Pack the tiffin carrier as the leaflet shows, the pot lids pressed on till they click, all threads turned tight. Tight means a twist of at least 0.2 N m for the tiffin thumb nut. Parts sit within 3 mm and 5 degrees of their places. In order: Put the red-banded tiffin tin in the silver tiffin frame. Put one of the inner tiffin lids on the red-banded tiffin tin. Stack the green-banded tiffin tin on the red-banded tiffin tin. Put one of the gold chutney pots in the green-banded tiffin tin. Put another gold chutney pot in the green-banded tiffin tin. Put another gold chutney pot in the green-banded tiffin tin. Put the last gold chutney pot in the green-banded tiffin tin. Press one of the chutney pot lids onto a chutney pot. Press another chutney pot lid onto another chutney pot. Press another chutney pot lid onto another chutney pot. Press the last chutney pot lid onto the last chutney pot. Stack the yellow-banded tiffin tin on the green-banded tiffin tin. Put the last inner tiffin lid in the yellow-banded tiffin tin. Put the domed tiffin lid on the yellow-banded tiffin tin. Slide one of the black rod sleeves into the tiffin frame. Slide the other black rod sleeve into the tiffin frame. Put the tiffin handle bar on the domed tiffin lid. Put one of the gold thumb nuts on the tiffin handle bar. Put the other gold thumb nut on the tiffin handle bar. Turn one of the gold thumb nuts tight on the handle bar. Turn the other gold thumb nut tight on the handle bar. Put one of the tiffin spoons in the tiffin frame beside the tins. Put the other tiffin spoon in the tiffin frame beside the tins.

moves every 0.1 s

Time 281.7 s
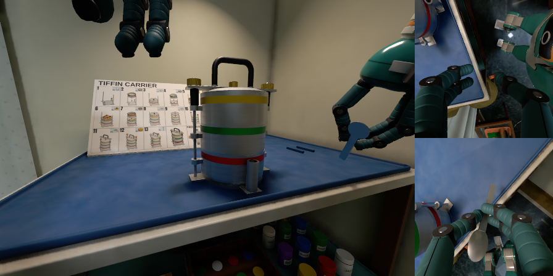C511 R572513316492590543582530452001t500491646i512504645m488513647e623439238 L489486277500600502496502400032t500525645i512476647m488476647e423440309 E516511

hold
hold
hold
hold
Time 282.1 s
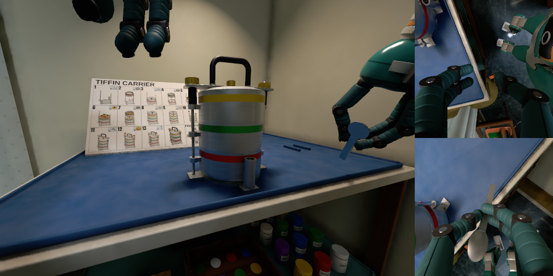C511 R572514316492590542582530452001t500491646i512504645m488513647e623439237 L489486277500600501496501400032t500525645i512476647m488476647e423440308 E516511

hold
hold
hold
R494494499500508505500
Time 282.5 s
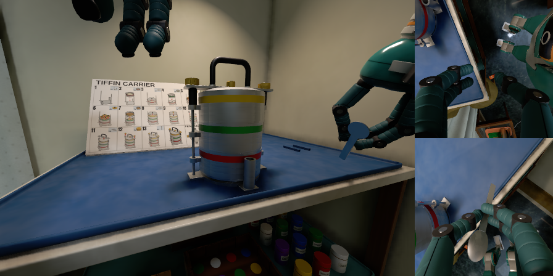C511 R572514316492590543582530452001t500491646i512504645m488513647e623439237 L489486277500600501496501400032t500525645i512476647m488476647e423440308 E516511

R486487496499516510500
R481482494499521513500
R477480493498524515500
R476479493498527517500
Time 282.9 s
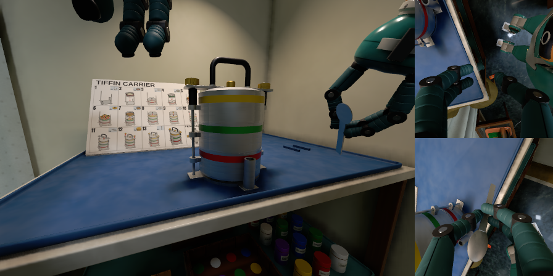C511 R565508314489589544563541434001t500491646i512504645m488513647e622436237 L489486277500600501496501400032t500525645i512476647m488476647e423440308 E516511

R474478493497528518500e493487501
R472479493497529519500t500504498e491487503
R471480494496529520500t500505498i500499500m500493498e490488504
R468482494496529520500t500506497i500499499m500492497
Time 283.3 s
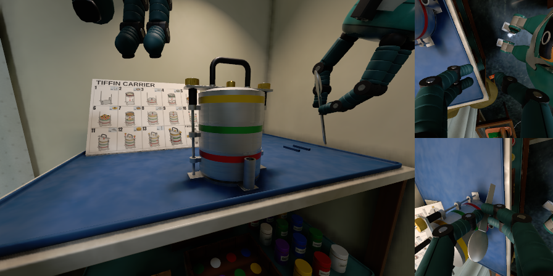C511 R552497311483587547512549414000t500491645i512504645m488513647e618431238 L489486277500600501496501400032t500525645i512476647m488476647e423440308 E516511

R466484495496529520500t500506497i500498499
R463491498495529520500t500507497i500498499m500491496
R462499501494528521500t500507497i500497499m500490496
R465507504495525520500e480496521
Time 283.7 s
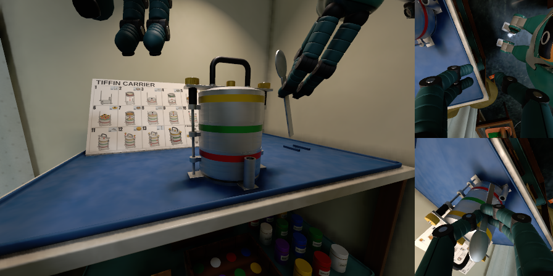C511 R536493311479584550461539417000t500492645i512502645m488513647e611427245 L489486277500600501496501400032t500525645i512476647m488476647e423440308 E516511

R471514505495523517500t500507497m500489496
R481518504496518514500
R489519503497513511500t500506498i500499500m500490497
R496512501498507506500t500504499i500501501m500495499
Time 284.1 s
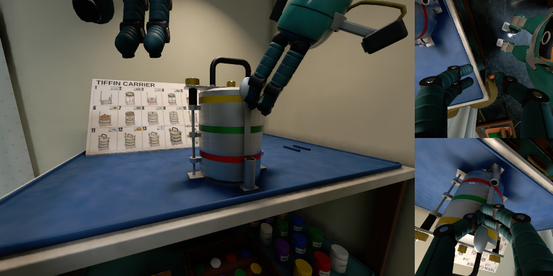C511 R527500313475582551433524430000t500494644i512503645m488506644e606430252 L489486277500600501496501400032t500525645i512476647m488476647e423440308 E516511

R498504500500503502500t500503499i500499500m500500501
Rt500505498i500497499m500499500
R500500500500500500500t500506497i500496498m500498499
Rt500507497i500495498m500497499
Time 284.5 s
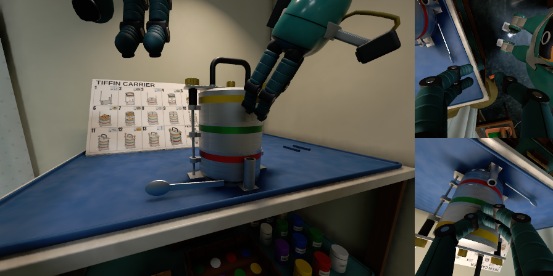C511 R526501313475582552431523431000t500495644i512503645m488506645e605430253 L489486277500600501496501400032t500525645i512476647m488476647e423440308 E516511

Rt500507497m500497499
Ri500495498m500497499
Rt500501500i500499500m500501501
Rt500500501
Rt500501500
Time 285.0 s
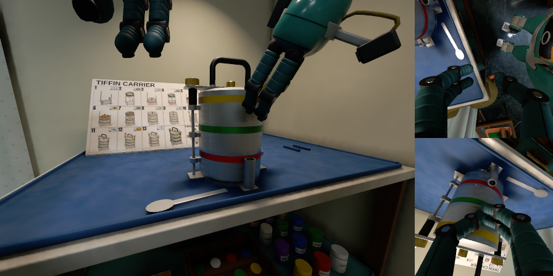C511 R527501313475582552431523431000t500495645i512504646m488506646e605430253 L489486277500600501496501400032t500525645i512476647m488476647e423440308 E516511

hold
Ri500498500
hold
R500500501
Rt500498501i500501501m500503501
R500500500t500483506i500517505m500514504
Rt500457508i500536507m500538507
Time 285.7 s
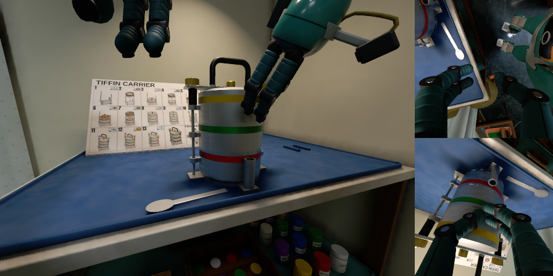C511 R527501313475582552431523431008t500487649i512511649m488513648e605430253 L489486277500600501496501400032t500525645i512476647m488476647e423440308 E516511

Rt500446503i500558502m500551504
Rt500449496i500551497m500545499
Rt500469495i500537494m500529496
Rt500481494i500520494m500521494
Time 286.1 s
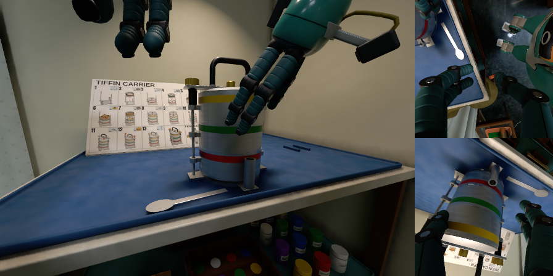C511 R527501313475582552431523431111t500434649i512564650m488560651e605430253 L489486277500600501496501400032t500525645i512476647m488476647e423440308 E516511

Rt500490497
Rt500493497
R501502493501496497500 L499494497500495500500
R503506480502489492500i500501500 L497483493500486500500
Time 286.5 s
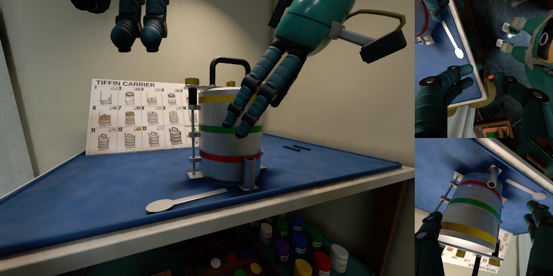C511 R527502311475582551435525428126t500425645i512573647m488573647e606430253 L489485276500600501502501400032t500525645i512476647m488476647e423439308 E516511

R504509472503482488500t500501500e503494492 L496472489500477500500
R502511470503477484500t500501500m500501500 L495466486500471500500
R499513473503473483500t500502501i500498501m500499501 L494463485499467500500
R494514477503471482500t500505502i500495501m500495501 L494461483499464499500e493471479
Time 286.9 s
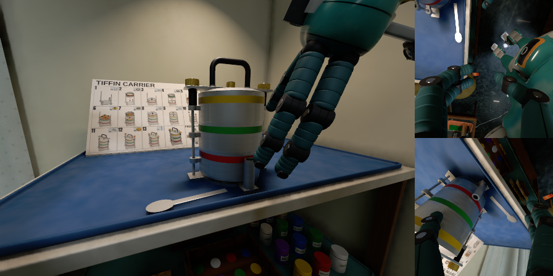C511 R527507299477585547472540413126t500426646i512573647m488573647e606428251 L486470270500600501545501411032t500525645i512476647m488476647e421429302 E516511

R492513483503470482500t500505500i500495500m500495500e485493508 L494462482499464500500e494471477
R490511487503469482500e481491509 L493463480500466500500
R489510491503469482500t500504499i500498499m500498499e481492510 L494468481500470500500
R488510494503468483500i500497499m500497499e481495511 L495473483499474500500
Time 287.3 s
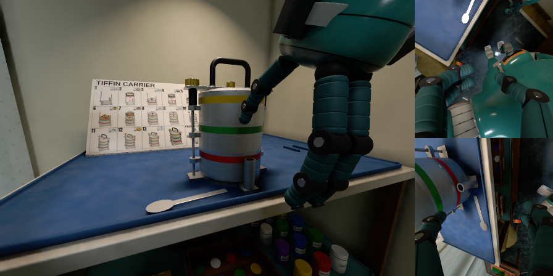C511 R522512294481589541525544414119t500432646i512568647m488568647e599425255 L484455262500600500581500441032t500525645i512476647m488476647e419418293 E516511

R489509496502468484500t500508500i500494500m500494500e482497510 L496482489499482500500
R490507498502468484500t500502501i500498501m500498501e483496509 L498491495500492500500
R490508498502467485500t500500499i500498500m500497500e483498509
R490506500502467486500t500506500i500496500m500496500e484498508
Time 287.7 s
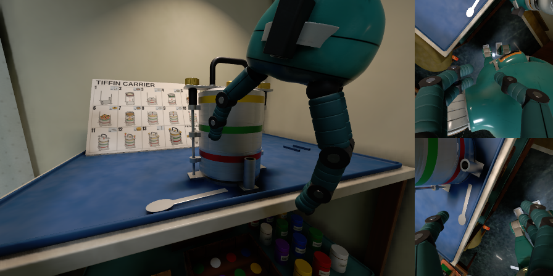C511 R518515293483592535566537435112t500435646i512565647m488564647e591424259 L483451260500600500587500451032t500525645i512476647m488476647e418415289 E516511

R491505501502467486500t500509499i500490499m500490499e486500508
R492505501501466486500t500510500i500490500m500489500e487501508
R492505501501466487500t500507500i500489500m500489500e488503508
R491504502501466488500t500505500i500495500m500495500e489504508
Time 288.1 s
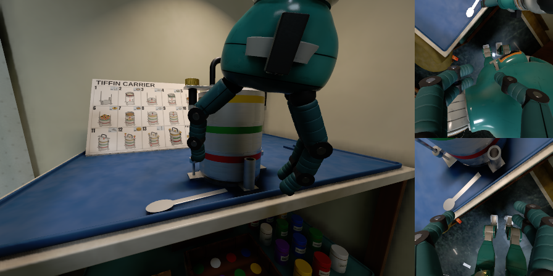C511 R514517293486595528597519482089t500446646i512552647m488551647e585424262 L483451260500600500587500451032t500525645i512476647m488476647e418415290 E516511

R491505503500466489500t500505500i500490499m500496500e489505508
R492505503500466489500t500506500i500496500m500496500
R492504504500465489500t500507499i500490494m500489494
R491504504499465490500t500508496i500495497m500492496
